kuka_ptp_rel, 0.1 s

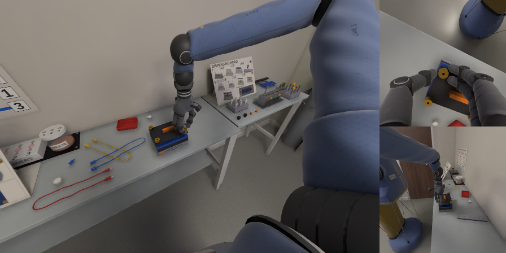R joints 124 43 -120 125 -72 16 51, 622 -223 124, 0 0 -100, -47 88 0, 25, tips 0 -25 177, 15 23 178, -15 23 178. Torso joints 617. Base. Camera 133 -39 590, 69 -29 -66, -39 -92 0

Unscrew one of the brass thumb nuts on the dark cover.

PTP_REL {A1 -0.43, A2 0.28, A3 0.61, A4 0.10, A5 -0.37, A6 -0.13, A7 10.50}
GRIP(24.6)
